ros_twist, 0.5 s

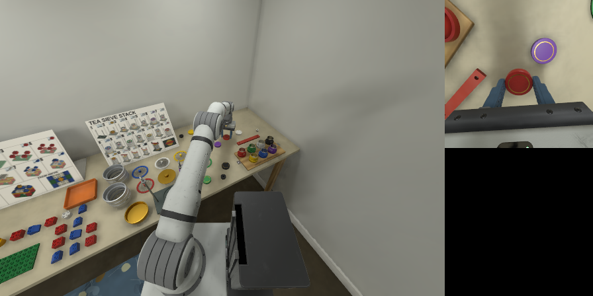R -112 -711 55, 0 0 -100, 98 -22 0, 49. Base. Head -90 46. Camera -77 69 738, -1 -70 -72, -100 1 0

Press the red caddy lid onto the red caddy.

twist: {linear: {x: -0.111, y: 0.149, z: 0.064}, angular: {x: -0.01, y: -0.02, z: 0.00}}
gripper: {position: 0.038}
cmd_vel: {linear: {x: 0.000, y: 0.000}, angular: {z: 0.000}}
head: {pan: 0.00, tilt: 0.00}
